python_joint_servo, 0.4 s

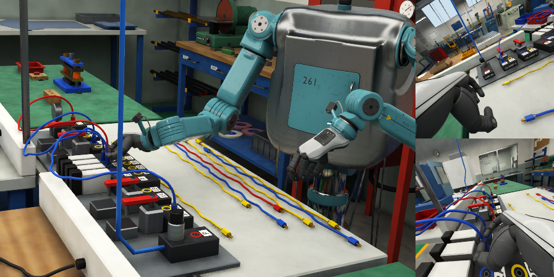R joints 24 14 -10 80 -45 -97 151, 501 -471 76, 59 -55 -60, -69 -72 -1, 7, tips 19 30 107, 18 61 108, 6 45 63. L joints 36 33 -34 114 43 -78 33, 477 126 151, -7 -24 -97, -95 31 0, 15, tips 17 -25 107, 17 -68 107, 7 -43 74. Torso joints 386. Base. Camera 1739 699 633, -80 -53 -28, -57 82 6
right.servo_j([0.425, 0.242, -0.169, 1.397, -0.789, -1.692, 2.637])
right.gripper.move(0.007)
right.move_thumb(0.019, 0.030, 0.107)
right.move_index(0.018, 0.061, 0.108)
right.move_middle(0.006, 0.045, 0.063)
left.servo_j([0.626, 0.572, -0.589, 1.989, 0.744, -1.363, 0.570])
left.gripper.move(0.015)
left.move_thumb(0.017, -0.025, 0.107)
left.move_index(0.017, -0.068, 0.107)
left.move_middle(0.007, -0.043, 0.074)
torso.move(0.386)
base.move(0.000, 0.000, 0.000)

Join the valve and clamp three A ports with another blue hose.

right.servo_j([0.568, 0.209, -0.093, 1.305, -0.715, -1.849, 2.462])
right.gripper.move(0.009)
right.move_thumb(0.018, 0.030, 0.107)
right.move_index(0.017, 0.065, 0.108)
right.move_middle(0.006, 0.044, 0.072)
left.gripper.move(0.016)
left.move_thumb(0.017, -0.025, 0.106)
left.move_index(0.017, -0.069, 0.107)
left.move_middle(0.007, -0.043, 0.075)
